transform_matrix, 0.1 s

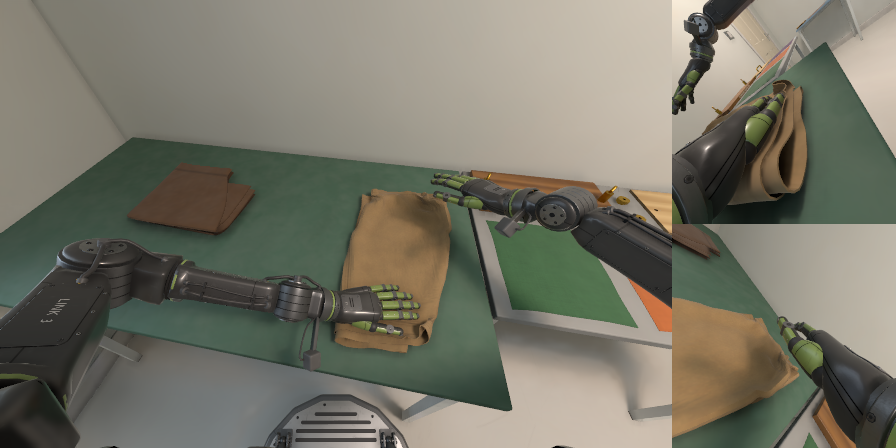R 546 -296 853, 29 17 -94, 82 46 34, 31, tips 64 98 77, 27 138 102, 4 151 106, -17 135 107, -41 108 98. L 320 -87 716, 6 -34 -94, -12 93 -35, 30, tips 55 -104 75, 27 -143 97, 4 -154 102, -17 -145 97, -40 -123 85. Base. Head 0 48. Camera 100 -1 1309, 67 0 -74, 0 -100 0
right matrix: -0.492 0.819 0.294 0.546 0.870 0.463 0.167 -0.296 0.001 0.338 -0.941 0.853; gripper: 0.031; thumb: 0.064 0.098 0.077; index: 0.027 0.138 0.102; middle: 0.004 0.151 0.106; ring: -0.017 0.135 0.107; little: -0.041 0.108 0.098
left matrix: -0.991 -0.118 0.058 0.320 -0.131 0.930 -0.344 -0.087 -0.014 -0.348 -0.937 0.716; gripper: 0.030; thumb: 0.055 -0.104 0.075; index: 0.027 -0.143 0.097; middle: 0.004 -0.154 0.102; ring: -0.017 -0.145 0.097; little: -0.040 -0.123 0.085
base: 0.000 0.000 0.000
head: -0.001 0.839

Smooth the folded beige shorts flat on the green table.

right matrix: -0.492 0.819 0.294 0.546 0.871 0.463 0.167 -0.296 0.001 0.338 -0.941 0.852; gripper: 0.030; thumb: 0.056 0.103 0.075; index: 0.027 0.143 0.096; middle: 0.005 0.153 0.102; ring: -0.017 0.145 0.098; little: -0.040 0.122 0.087
left matrix: -0.992 -0.118 0.054 0.319 -0.129 0.940 -0.317 -0.086 -0.013 -0.321 -0.947 0.711; gripper: 0.015; index: 0.027 -0.141 0.099; middle: 0.006 -0.146 0.110; ring: -0.018 -0.144 0.099
